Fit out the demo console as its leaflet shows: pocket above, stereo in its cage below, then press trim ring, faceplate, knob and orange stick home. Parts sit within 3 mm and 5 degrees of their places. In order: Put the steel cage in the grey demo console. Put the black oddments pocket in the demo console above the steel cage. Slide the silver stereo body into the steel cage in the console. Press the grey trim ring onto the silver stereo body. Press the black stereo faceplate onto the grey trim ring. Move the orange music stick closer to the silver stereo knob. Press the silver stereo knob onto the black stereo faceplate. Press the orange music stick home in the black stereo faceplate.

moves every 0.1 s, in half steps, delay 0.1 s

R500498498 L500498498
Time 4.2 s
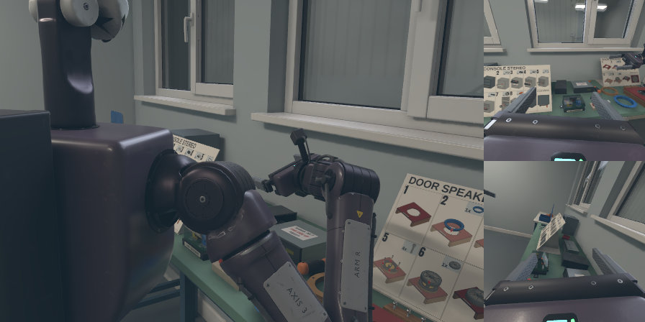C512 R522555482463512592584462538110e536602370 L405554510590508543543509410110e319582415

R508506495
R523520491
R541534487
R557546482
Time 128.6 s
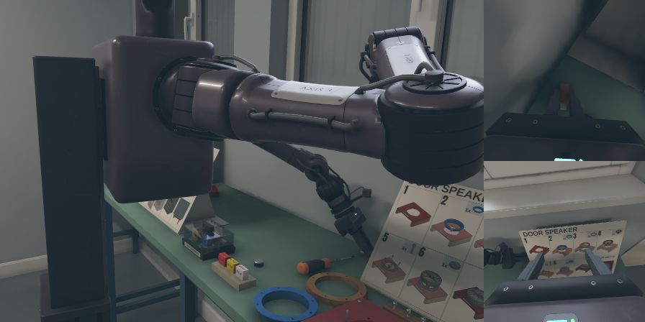C512 R601541447567562541553500415080e545513347 L597625522552579467447500415017e493533544

R468534532488478505488 L490460501500502500500
R453554549483464509500 L472462504500508500500
R440568562481452511479 L448478503500514500500
R431576570479446509500 L424488505500520500500
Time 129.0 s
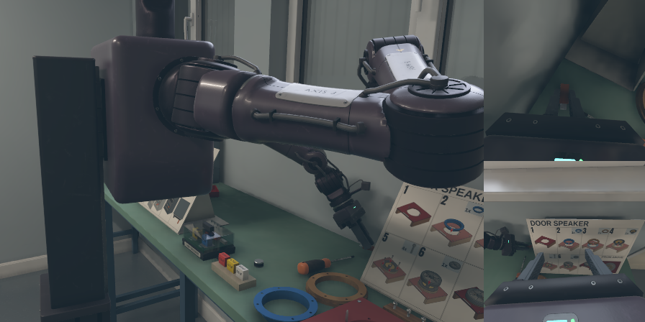C512 R593550455554570547570495428077e548516351 L593619523551579466443500418017e488528551

R427578571481442509480 L407492506498526500500
R427580571485440509500 L395496507498530500500
R427580571489440507496 L389500507500532500500
R427580569491440507500 L391500505500532500500
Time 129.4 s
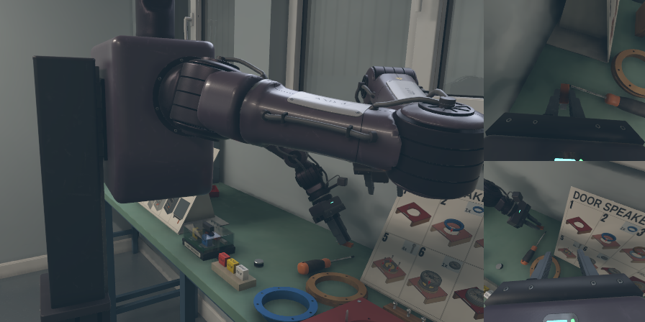C512 R578568471525579555594493466045e553523361 L573618524544579456428501430017e474524562

R427578567495438508500e522526560 L398500503498530502500
R427576567502438506500e518528561 L412504504500526502500
R429574565504438506500e514538567 L430510503500520500500
R432572562506442506500e511536573 L456520501500512500500
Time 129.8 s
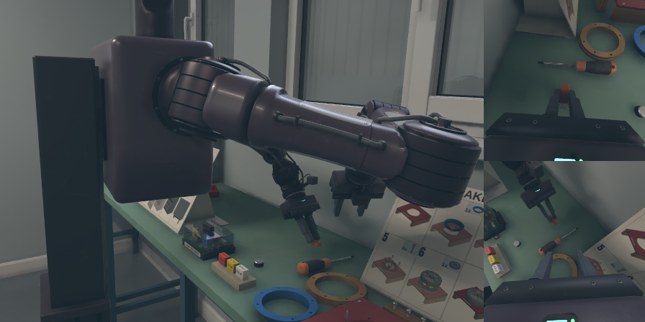C512 R562586487494581558599498513045e557530374 L552618525533579448416501446017e464520567

R440564556510448505500 L478528501500506500500
R453548541510460505500 L490528499
R468530526506474502500 L496522500500502500523
R483514511504488500500 L498510498
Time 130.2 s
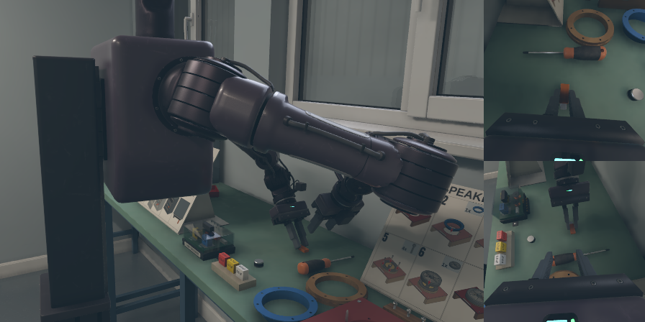C512 R551599498470577556588500547045e559535387 L548624526531579446413500450017e464523567

R494504500502496500500
hold
hold
hold
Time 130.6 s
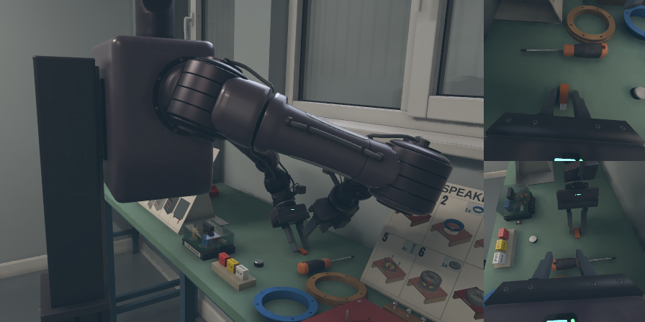C512 R550600499468577556587500550045e559535387 L548625526531579446413501451040e464523567

hold
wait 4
R498498496 L500500496
hold
hold
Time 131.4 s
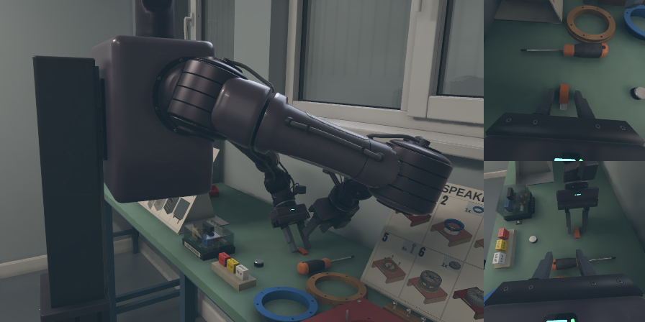C512 R550600499468577556587500550045e559535387 L548625526531579446413500451040e464523566

hold
L498476498
L494454498500500500505
L476446496
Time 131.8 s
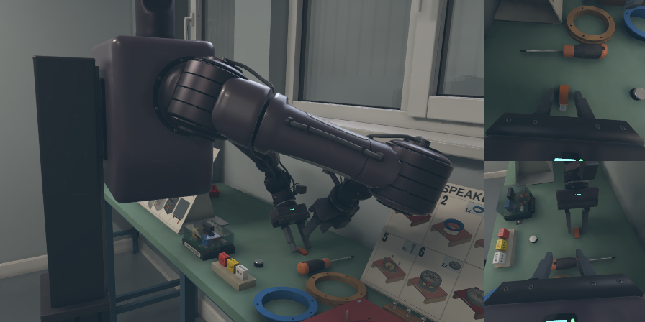C512 R550600499468577556587500550045e558535387 L548622525531579446413500450040e463521567

R498498500 L450450493502500502506
R495502514 L423456487
R494508534 L401462481504500502512
R494516556502500502500 L392466473504500502500
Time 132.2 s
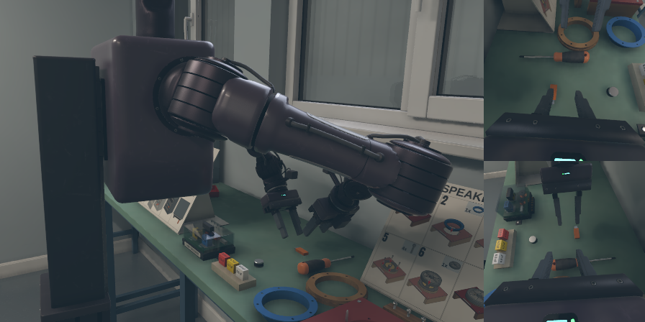C512 R549601501468577556587500550045e559536391 L535612524530580448413500450052e446515571

R495520572504502502500 L398468459504500504500e420482503
R495524582 L422478435506500504500e454490499
R495526580502502500500 L449492416506500504500e494500500
R494530562 L483512423506500504500
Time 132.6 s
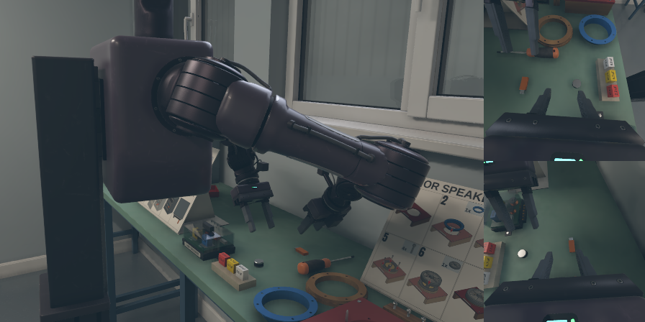C512 R548606518467575557587500549045e557539408 L515606513529582451414501450052e434513572

R493536540502500500500 L508530442504500504505
R495536522 L512538465
R495530508 L507536482
R496516502 L501522492
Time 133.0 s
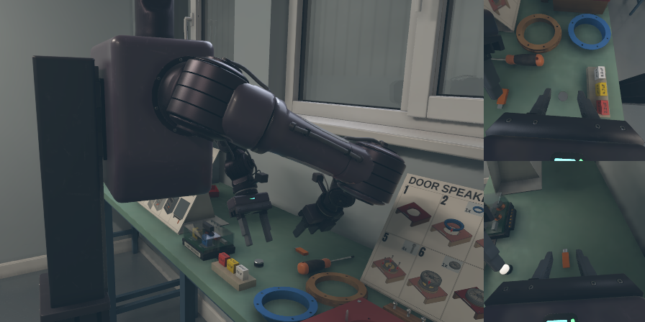C512 R548614526467575558587500549045e554542415 L516613502527584453414499450052e444517572

L498506498500500498505
L498498498500500498497
hold
hold
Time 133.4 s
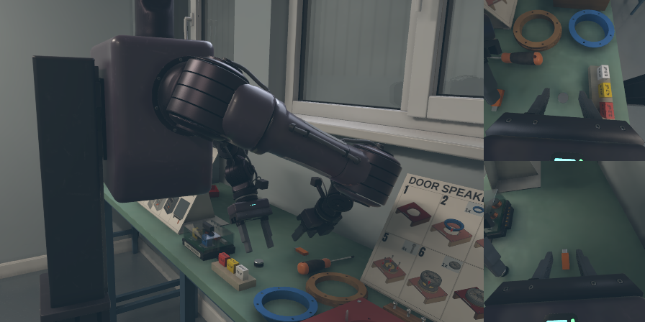C512 R547615527467575558587500549045e553542416 L516615502527584453414500450057e444517572

hold
hold
hold
R498514494 L496514502
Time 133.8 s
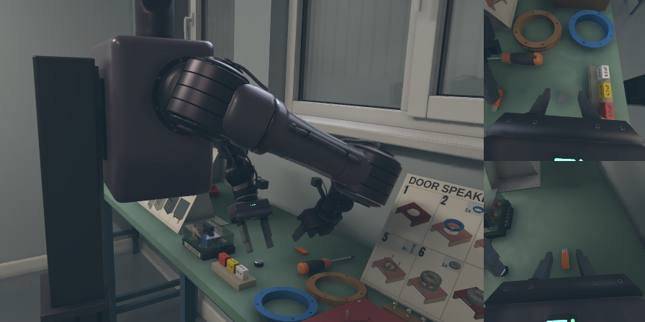C512 R547615527467575558587500549045e553542416 L516615502527584453414500450054e444517572

R501528492502502500500 L496530504502502500500
R500532494 L496532502
R500528496 L498528500500500500500
R498526498 L498526500
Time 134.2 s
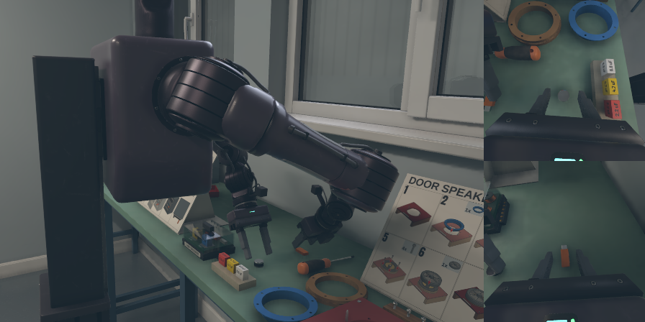C512 R547622526467574559587500548045e552545416 L516622503527584453413500450054e446520571

R498522498 L498524498
R498512496 L500514498
hold
L498498498
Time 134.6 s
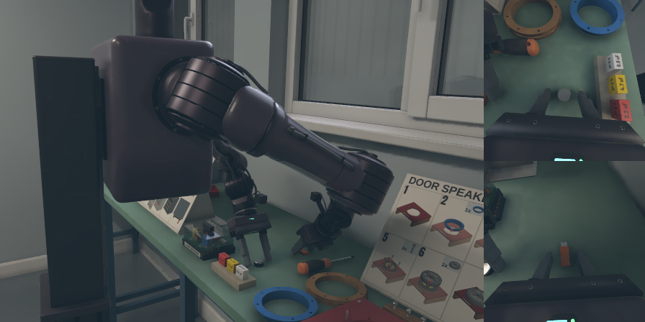C512 R547625526468574559587500549045e551546417 L516625503527584453413500450054e448521571

R500498498500500500460 L498498498500500500460
R498498498500500500460 L498498498500500500460
R498498498500500500460 L500498498500500500460
hold
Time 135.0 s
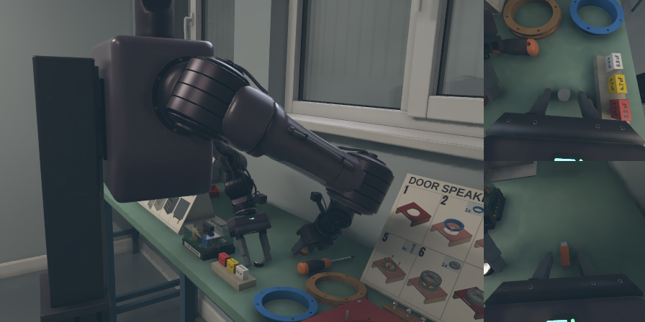C512 R547625526467574559587500549045e551546417 L515625503527584453413500450040e447521571

L500498498500500500460
R498498498500500500464
hold
hold
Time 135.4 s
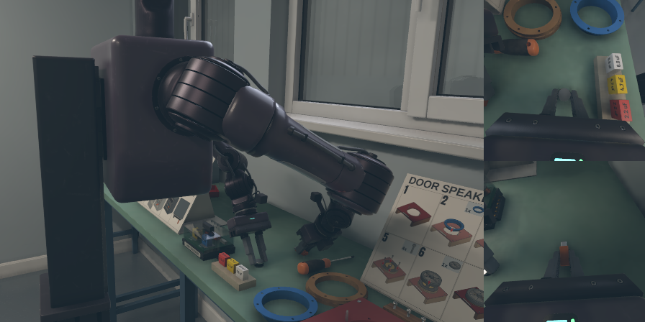C512 R547625526467574558587500549017e551546417 L516625503527584453413500450025e448521571

hold
R500498496
hold
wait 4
R498476498 L498478498
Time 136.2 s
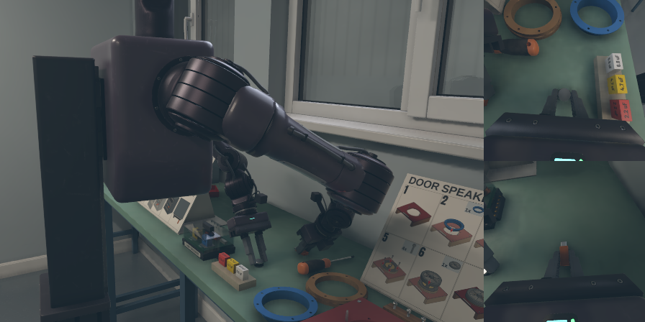C512 R547625526467574558587500549017e551546417 L516625503527584453413500450025e447521571

R496452494 L498454498
R494442476 L498436496e486466505
R487444453 L500424496e480466505
R481442427 L500414496e478472503
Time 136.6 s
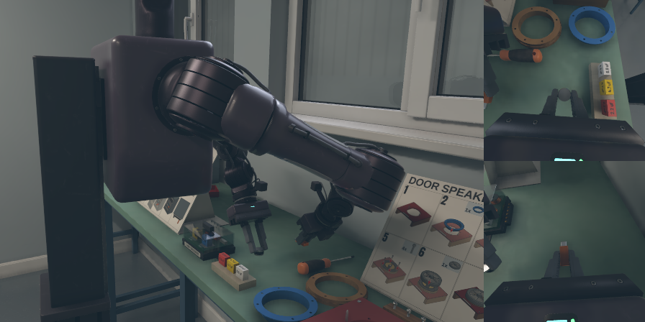C512 R546614521468574559588500548017e555543408 L516612503527584453413500450025e443515572

R474442408 L498414496e474472502
R473442400 L498432498
R471442400 L498454498
R471442400 L500476498
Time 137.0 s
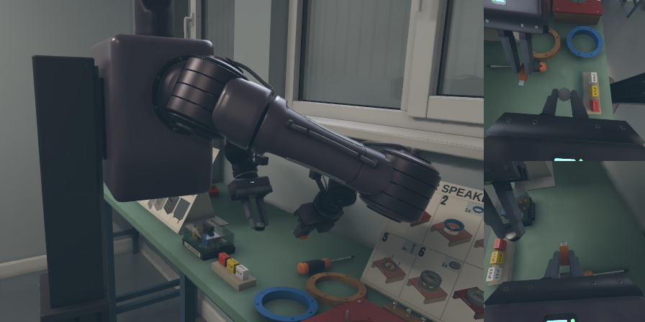C512 R541601500468574559588499548017e557538385 L515597503527584453413500450025e437511572

R472444402
R474448408
R476452416
R480462435
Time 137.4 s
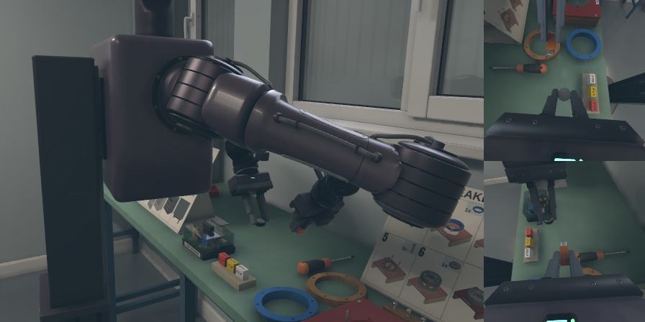C512 R535590480468574559588500548017e553532365 L516596503527584453413500450025e437510572

R487476457
R493488480
hold
hold
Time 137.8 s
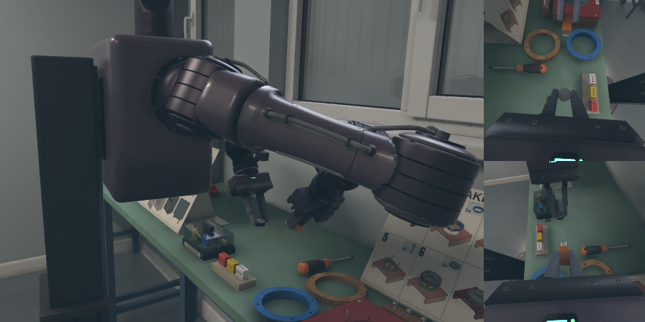C512 R533586474467574559587500548017e551529359 L516596503527584453413500450025e437510572

hold
hold
B497504502
B491511507
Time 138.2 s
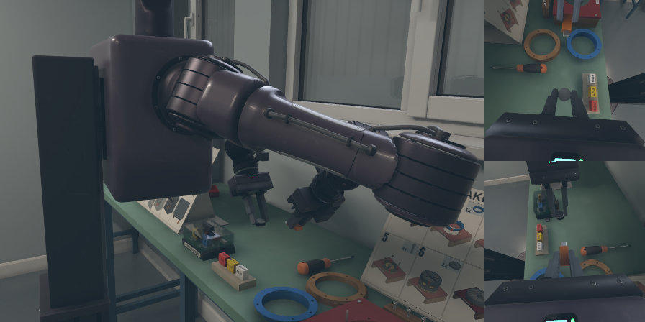C512 R533587475467574559587500549017e551529360 L515597503527584453413500450025e436510572

R494498500 B484519512
B479526516
B473532520
B468538523
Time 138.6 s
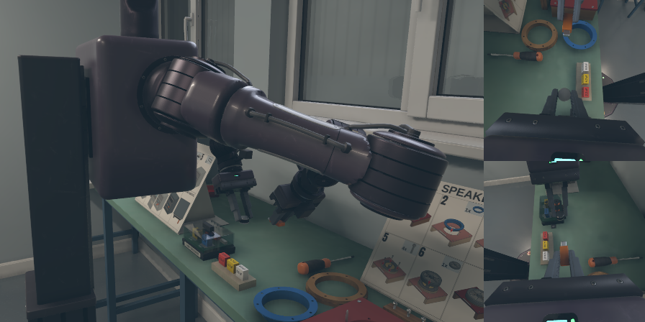C512 R518586484464574557585500553017e541529370 L499596512529584454416500446025e417510577

B464542526
B461546529
B458548531
B457550531
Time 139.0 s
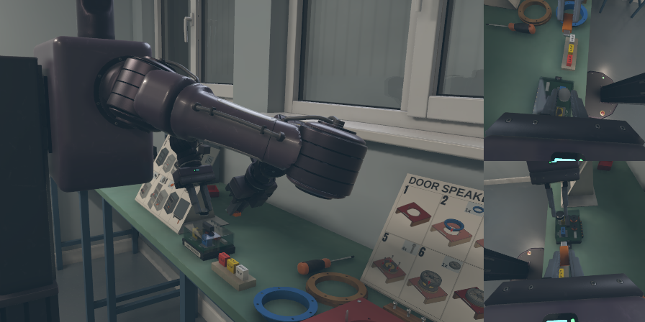C512 R490587500460574554580500560017e523529389 L468597526533584457421500439025e381510584

B457551532
B457551532
B458549531
B461546528
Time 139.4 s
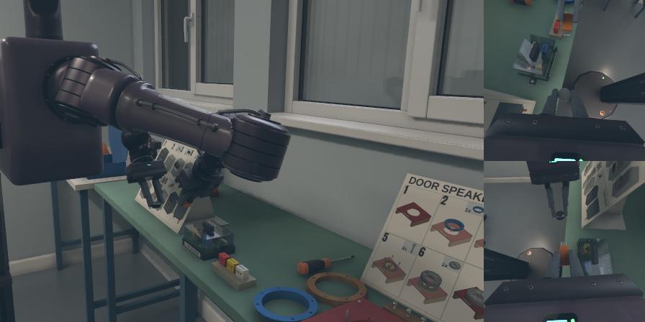C512 R456587516455574549574500568017e500529408 L432597540537584460427500432025e340510588

B465542526
B469537523
B473531520
B479525516
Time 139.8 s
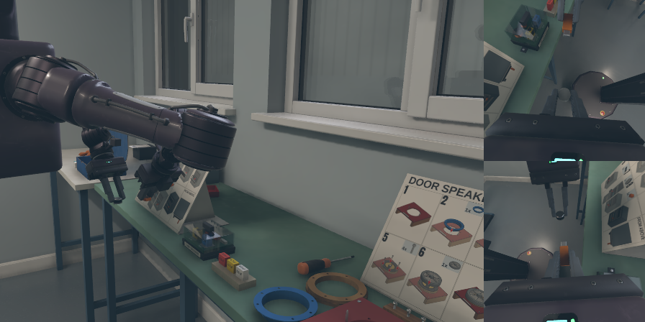C512 R430586525451574546569500573017e482529420 L404597547540584463432500426025e309510589

B485518511
B491510506
B498504503
R504500496 B506505505
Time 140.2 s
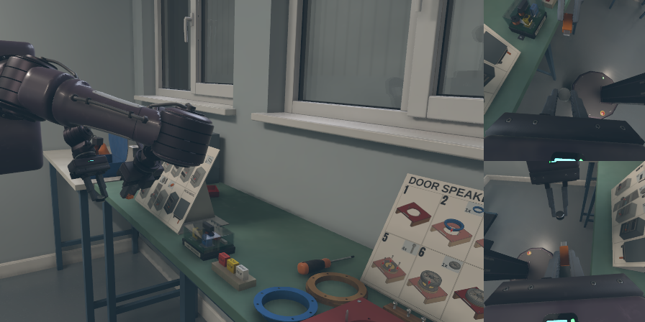C512 R421586527450574545567500574017e476529424 L395596548541584464434500425025e300510588

B513512510
B521520516
B528528522
B534534527
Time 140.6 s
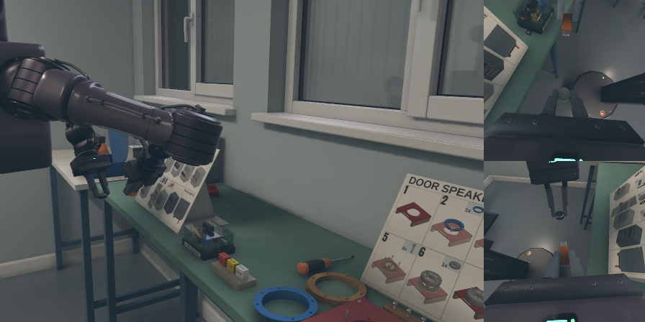C512 R420587541448574543563500577017e478529442 L393596561542584466438500422025e294510597

B538539531
B542543534
B545546536
B545546537
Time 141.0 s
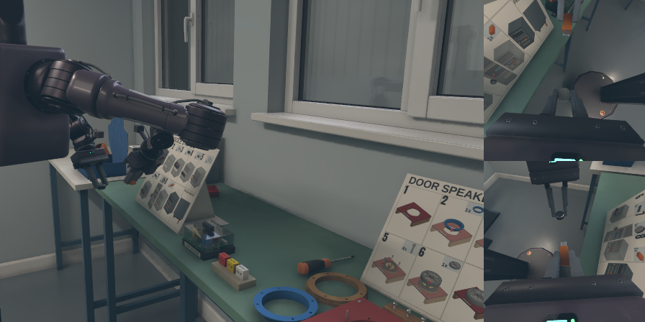C512 R411587574444574537555500583017e479529481 L382596592546584470446500416025e280510617

B545546537
B544545536
B541542534
B537537530
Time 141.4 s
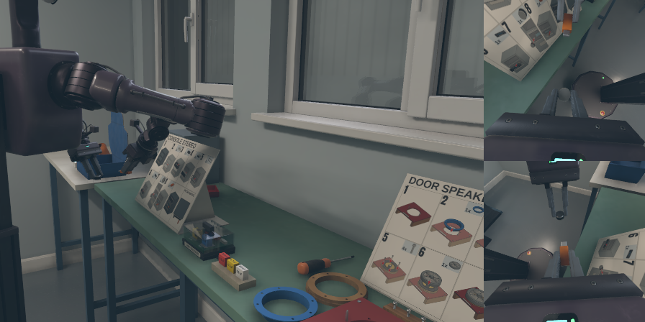C512 R397587609440574530545500589017e476529522 L366597622549584475456500410025e263510635

B532532525
B525525520
B518518515
B511511509
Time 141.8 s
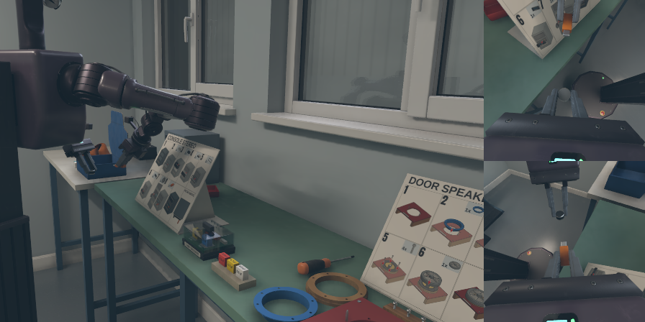C512 R387587628439574526540500592017e472529546 L356597639550584479462499408025e252510646

hold
hold
L509498509498486502500 B500500500
L516500525496470502500
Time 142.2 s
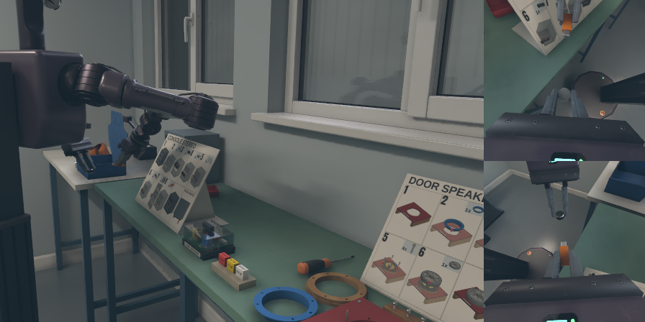C512 R387586628438574526539500592017e471529549 L356596641551584481466499406025e251511647

L521504544492454501500
L526504554488440499500
L532502558486432497500
L534500560486430493500
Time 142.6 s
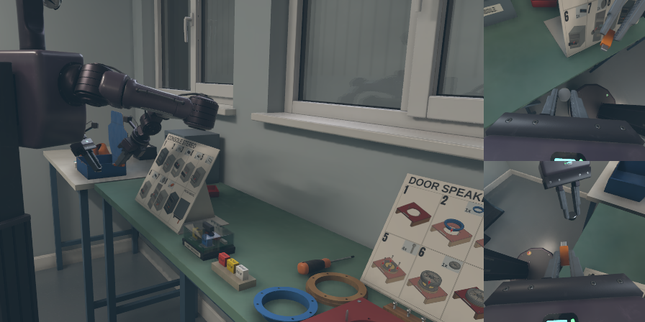C512 R386587629438574526539500592017e471529549 L362597653556583496508490401025e253512649

L534500558487430491500e523508516
L534500560485430487500
L534500562483430483500
L532500562483430481500
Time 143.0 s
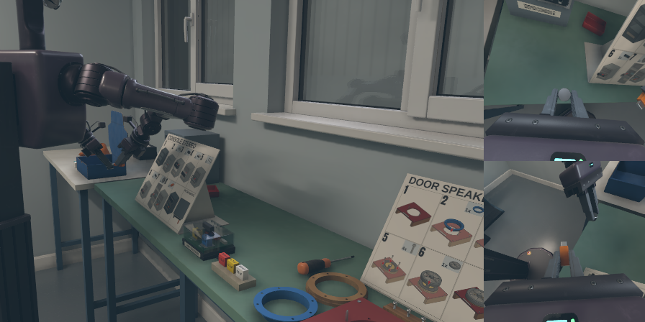C512 R387587629438574526539500592017e471529549 L370598667559579517556475421025e258515652

L532500562484432477500
L532500560484434473500
L532498560484436469500e531522514
L532498560484436465500
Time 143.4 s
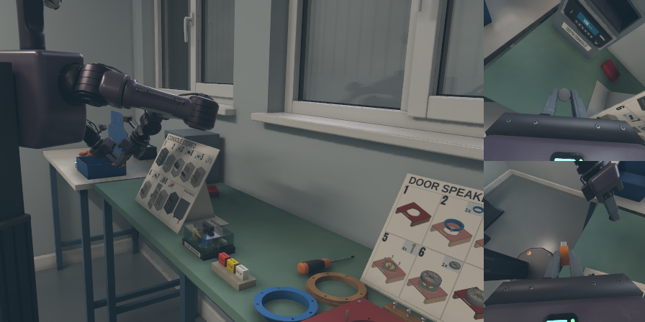C512 R387587629438574526539500592017e471529549 L377598681560570538579453461025e263520654

L532498560484438463500
L532498558483442461500
L532498558485444457500
L530498560485446453500
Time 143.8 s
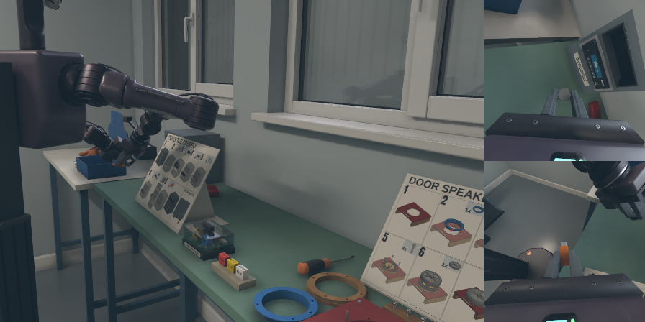C512 R387587629438574526539500592017e471529549 L385598694558559557569428505025e270529656

L530496560485448449500
L530496558487450449500
L530496558487452447500e554546500
L530496558488456443500e558546496
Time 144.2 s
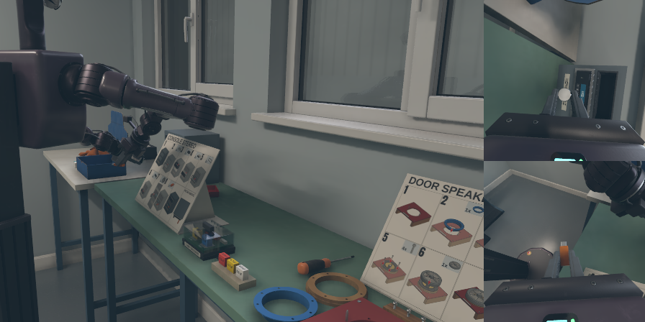C512 R387587629438574526539500592017e471529549 L391598708553544573528410534025e280539656

L530496558490458441500e561548490
L528496554492462443500e565550486
L529498546495472456500e565540486
L532500538498484470500e561528490
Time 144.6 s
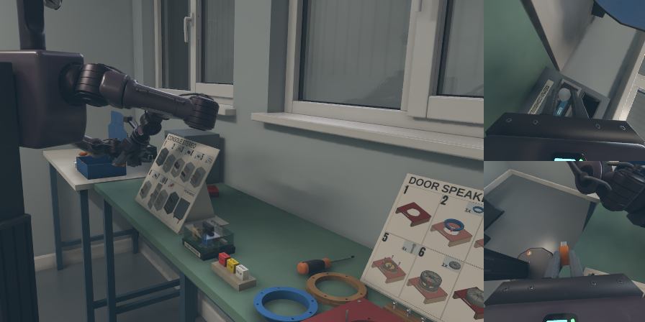C512 R387587629438574526539500592017e471529549 L398598720546530584481412543025e293549653

L534502528501492484500
L533504520
L519502511
hold
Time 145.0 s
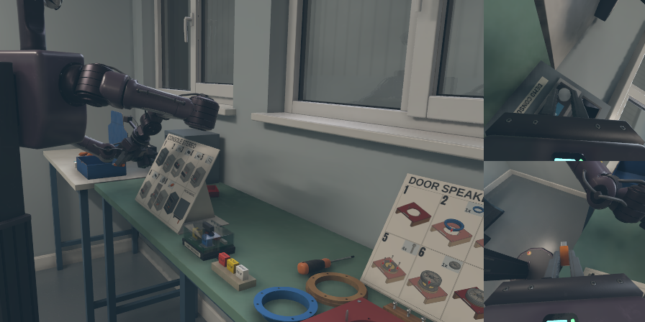C512 R387587629438574526539500592017e471529549 L405599726544527585473413541025e302551652

hold
hold
hold
hold
hold
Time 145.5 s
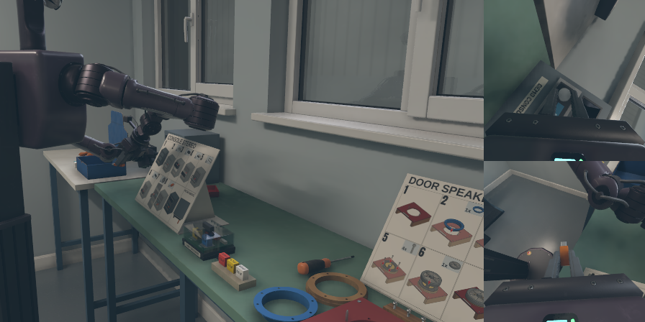C512 R387587629438574526539500592017e471529549 L405599726545527585473413541025e302551652

L498498500
hold
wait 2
L506498504498500500500
L513498511
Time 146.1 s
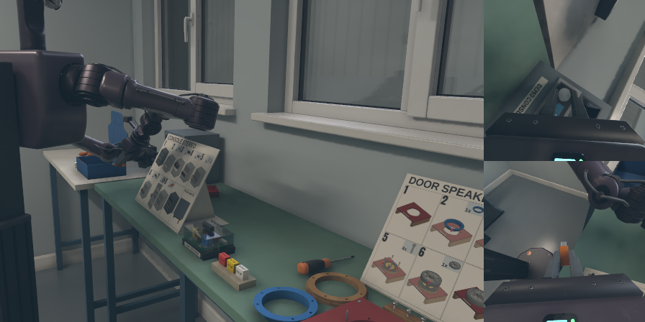C512 R387587629438574526539500592017e471529549 L405599726545527585473413542025e302551652

L513498509
L510498505
L504496502
L502496502
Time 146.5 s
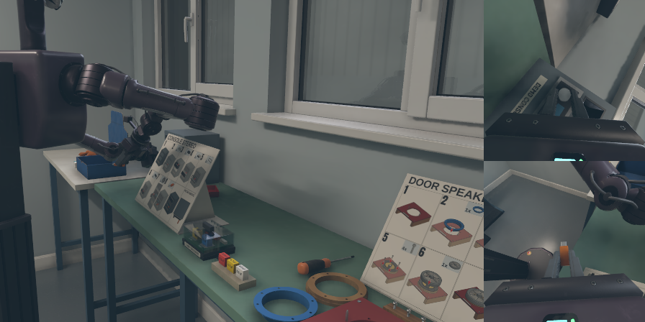C512 R387587629438574526539500592017e471529549 L408599728544528585473413542025e305551651

L504498502500500498500
L504498502
L504498502
L504498502
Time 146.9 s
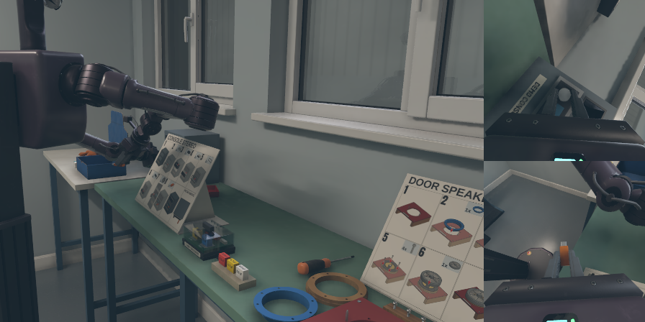C512 R387587629438574526539500592017e471529549 L409599729545527585472414542025e307552651

L504498502
L506498504
L508498507
L511498509
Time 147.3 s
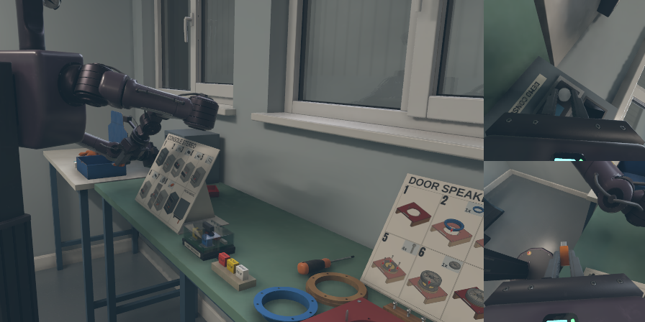C512 R386586629438574526539500592017e471529549 L409599729544527585472414542025e308552651

L513498509
L513498511
hold
L513498511
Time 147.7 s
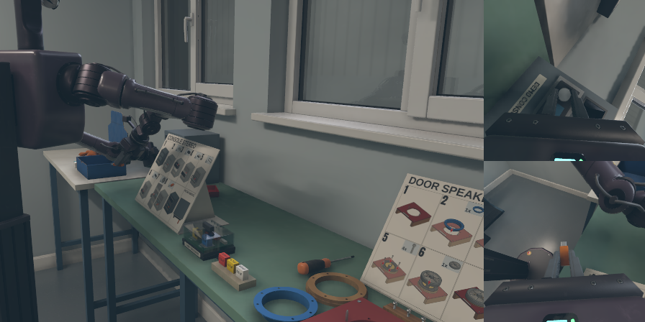C512 R386586629438574526539500592017e471529550 L409599729544528586472414542025e309552650

hold
hold
L506496504
L498496498500502500514
L498496498500502500513
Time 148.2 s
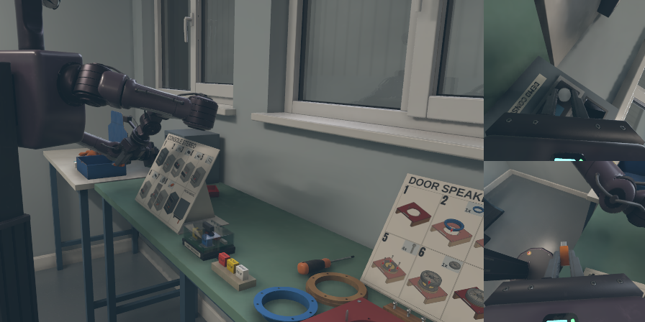C512 R387587629438574526539500592017e471529549 L410599730544528585472414542025e308552651

hold
hold
hold
hold
